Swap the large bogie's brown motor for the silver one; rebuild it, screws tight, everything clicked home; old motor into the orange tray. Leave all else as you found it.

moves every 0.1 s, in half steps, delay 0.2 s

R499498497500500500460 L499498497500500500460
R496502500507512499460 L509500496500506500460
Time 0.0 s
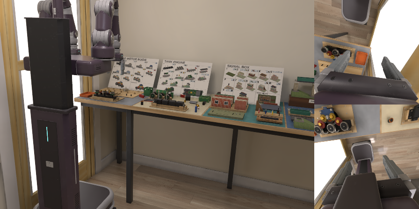C515 R432569715500600499594500467094e430447688 L355566750500600501406500533094e347447718

R490508506518532500460 L522504491500516500462
R486514511526550502460 L547510483500534500500
R482518513533560505461 L573514476500554500500
R480518512536564509500 L590518472500566500500
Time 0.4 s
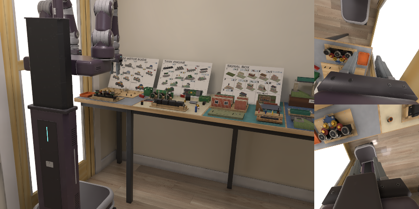C515 R431570716501600507588503453024e429447687 L358567749500600501409500541047e348447718

R479516514536564514500 L598520471500570500500
R478514513535558520500 L597522468499570497500
R479512512530550524500 L594522469499568497500
R486506506521534520500e497522496 L578516474499554497500e536514496
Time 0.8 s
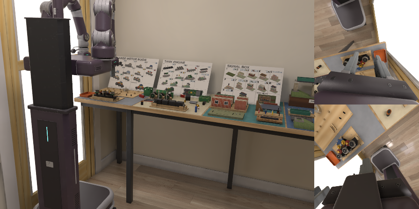C515 R427575719502595531557524422000e426450688 L377571744499600501438499578047e360450717

R492502503511514510500 L555510480499538497500e535514497
L530506488499522497500e521506499
R498498499502500501500 L512502495e510504503
Le500502500
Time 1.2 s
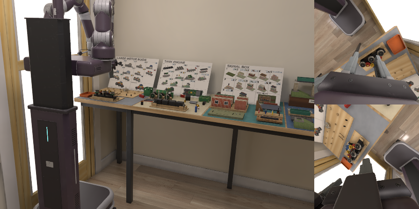C515 R424576720500591542538539416000e425455688 L392574739500600500468499595047e370454716

hold
hold
hold
R499498497
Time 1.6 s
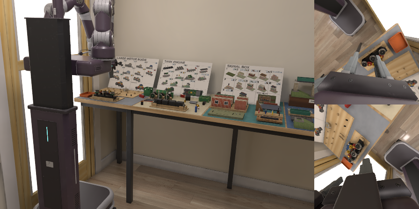C515 R424576720499591543537540416000e425455689 L393575739500600500470500595047e371455716

L499496497
hold
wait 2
R499498497 B504498505
B516492518
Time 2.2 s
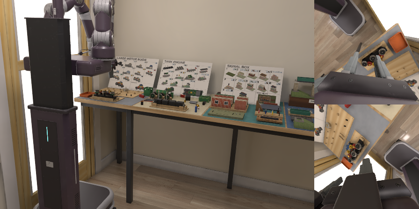C515 R424576720499591542537540416000e425455689 L393574739501600500470500595047e371455716

B530485533
L505502507499500502500 B541480545
B546478551
L504502504 B545478550
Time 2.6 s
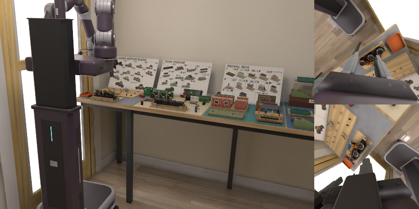C515 R425575726498590543542540418000e428454696 L392574743501600501465500594047e373455720

B537482540
B523488525
hold
hold
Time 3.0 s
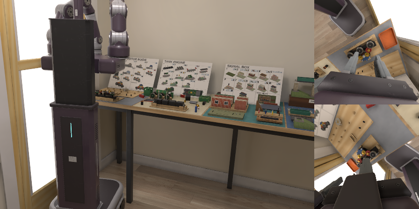C515 R429577749491591541552539424000e435454717 L395575762500600500453500588047e377455734

hold
hold
hold
hold
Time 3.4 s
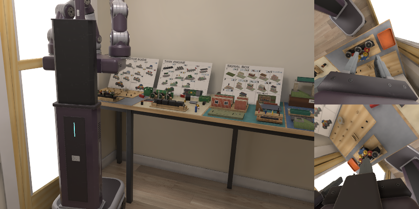C515 R428576749491590542554540426000e435454719 L393574761500600501451500587047e377454735

hold
hold
hold
hold
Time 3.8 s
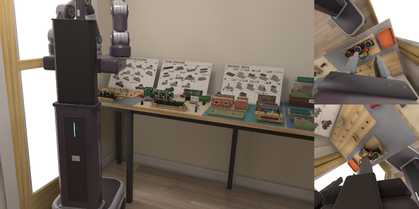C515 R429576751491591541553540425000e436454719 L394574763500600500451500587047e377455735

R489506504504498502500 L500514500
R477516511509496504500 L499532502
R455532518518494509500 L496558503
R438544525522492513500 L494580504
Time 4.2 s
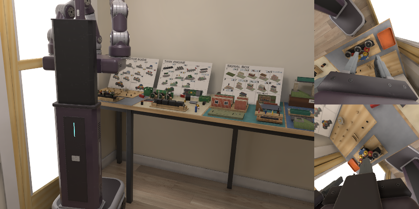C515 R428576750490590542554541426000e435455720 L394575762500600500451500587047e378455736

R428548527526490515500 L493592505
R430550523526488520500 L494590504
R450562506521478533500 L495568502
R470570489514468543500 L497542501
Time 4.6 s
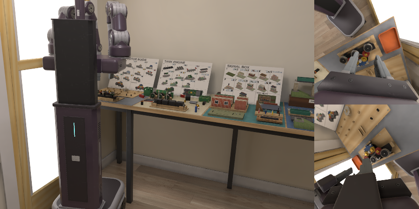C515 R416585756481582554554555436000e427468727 L393591763500600500452500587047e382468744

R482570482511468541500 L500520500
R488564485509476531500
R491548491504486518500 L499500497500498500500
R492532498
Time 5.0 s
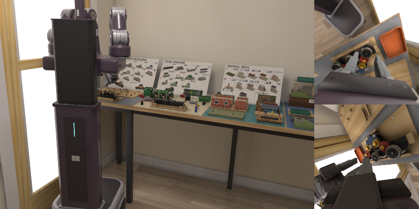C515 R408599756452567556548574452000e434493737 L392602764500600500451500587047e384477749

R493522501
R495518502 L499498497
R496516503
hold
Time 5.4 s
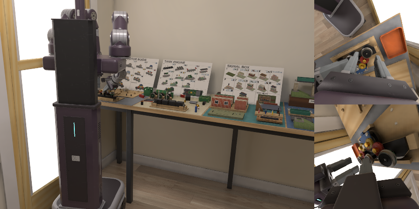C515 R407607755444562555544579457000e439504740 L392602764500600500451500587047e384477749

hold
hold
hold
L498498504
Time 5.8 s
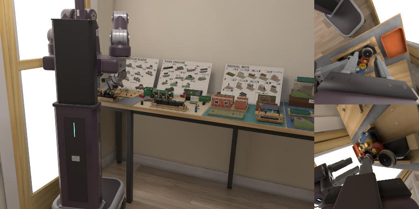C515 R407607755443561555543580458000e439505740 L392602763500600500451500587047e384477749

L497500505
hold
hold
hold
L499512502
